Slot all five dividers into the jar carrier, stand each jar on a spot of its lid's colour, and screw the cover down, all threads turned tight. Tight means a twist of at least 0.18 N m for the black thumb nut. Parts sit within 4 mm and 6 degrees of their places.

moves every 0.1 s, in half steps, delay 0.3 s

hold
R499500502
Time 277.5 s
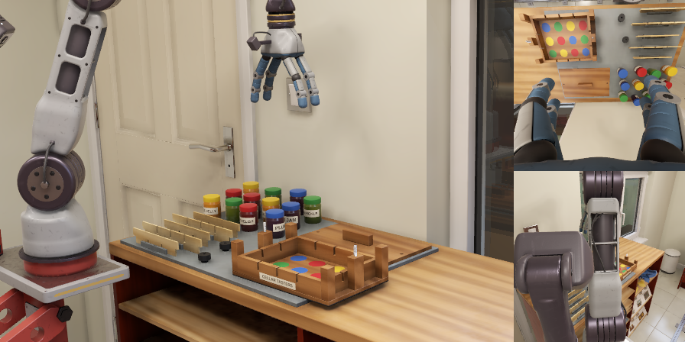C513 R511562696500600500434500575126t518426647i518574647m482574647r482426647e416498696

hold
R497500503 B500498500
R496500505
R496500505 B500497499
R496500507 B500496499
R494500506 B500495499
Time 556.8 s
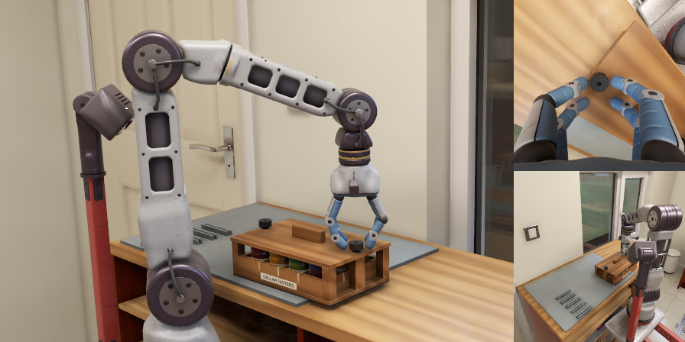C513 R541623636500600500401500512030t518477647i518523647m482524647r482477647e451533626

R504500499500526500500t500509496i500486494m500489495r500512495
R509502497500550500500t500516493i500478490m500482491r500519491
R512500495500578500500t500517493i500476489m500482491r500519491
R513500492500600500500i500475489m500488495
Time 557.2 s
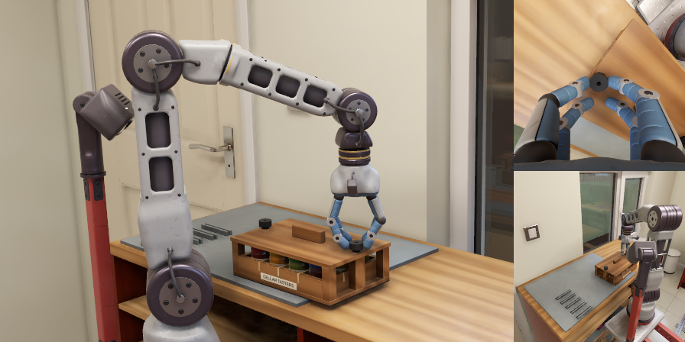C513 R542623636500600500401500517023t518481647i518519647m482516646r482484646e451533626

R513500487500610500500i500476490r500509496
R511498485500614500500
R507500483500614500500
R504500482500612500500
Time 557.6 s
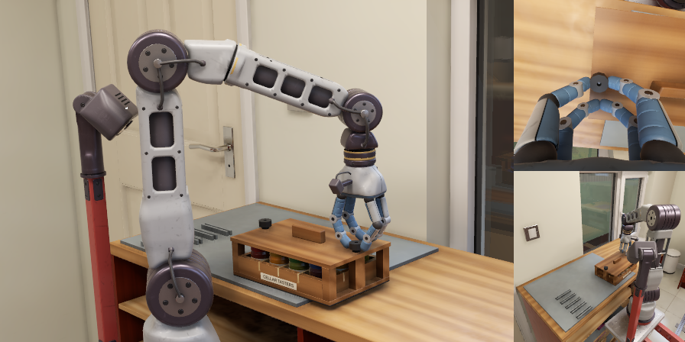C513 R544623635500600500429500571020t518482646i518518646m482506641r482495642e453532626

R500498481500612500500
R497500482500614500500
R493500483500614500500
R490500486500612500500
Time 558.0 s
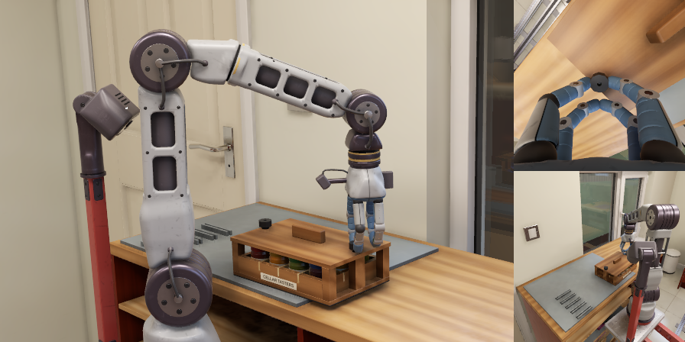C513 R545623631500600500505500600020t518482646i518519646m482506642r482494642e455532626

R487500487500612500500
R484498491500614500500
R483500494500614500500
R482500496500612500500
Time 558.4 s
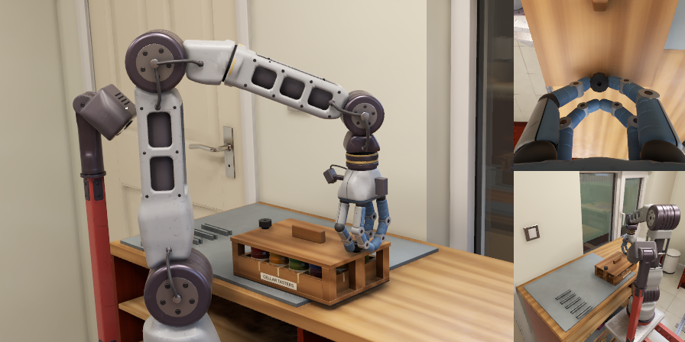C513 R544623628500600500577500563020t518482646i518518646m482506642r482494642e453532626

R483500501500612500500
R484500505500614500500
R485500508500614500500
R486500510500614500500
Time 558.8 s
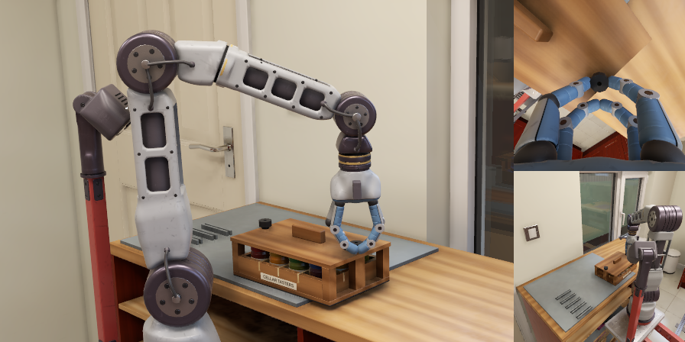C513 R540623627500600500599500485020t518482646i518518647m482506642r482494642e450533626

R489500513500614500500
R493500517500612500500
R496500518500612500500
R501500517501614498500
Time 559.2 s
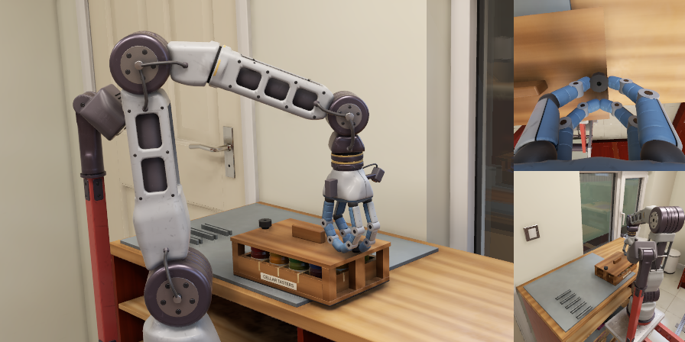C513 R537623629500600500563500423020t518482646i518518646m482506642r482494642e446533626

R503500516501614498500
R507498517502614501500
R510500516502614501500
R513500513500608500500
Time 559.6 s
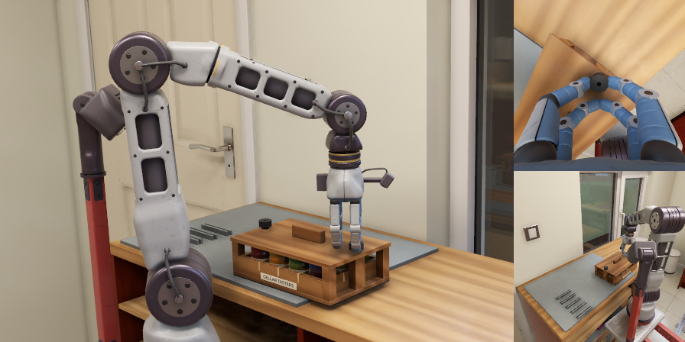C513 R536623632500600500485500401020t518482646i518518646m482506642r482494642e446533625

R510500507500586500500
R509500505500560500500
R504500501500530500500
R502500501500510500500
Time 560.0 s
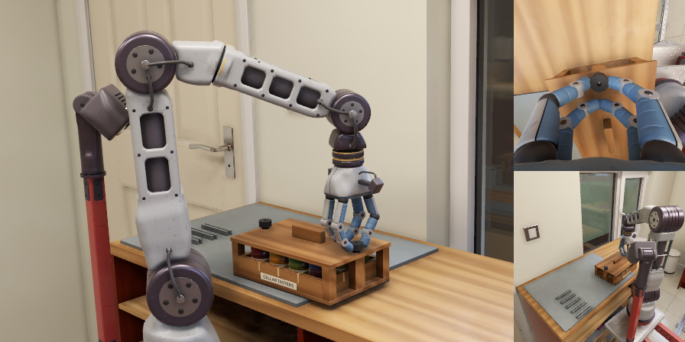C513 R539623635500600500413500450020t518482646i518518647m482506642r482494642e448533625

hold
hold
R500498500500498500500t500513496i499481493m500493497r500507497
R500498500500496500500t500504499i500493498m500498499r500503499
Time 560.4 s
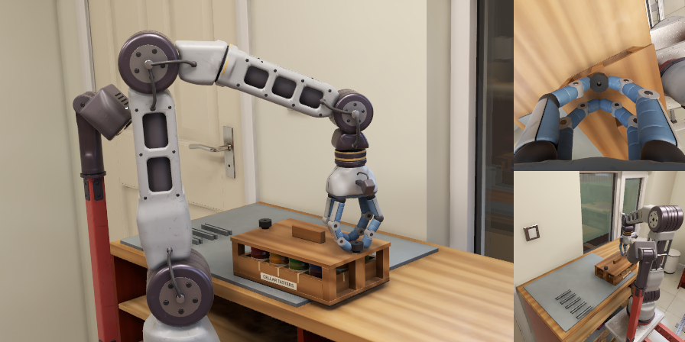C513 R539623636500600500405500468020t518482646i518518647m482506642r482494642e449533625

R498500499500492500500t500499500i500501500m500501500r500499500
R498500499500488500500
R496500499500472500500r500499500
R493500496500450500500t500500499i500500499m500501500r500499500
R490500493500422500500t500497500i500502500m500503500r500497500
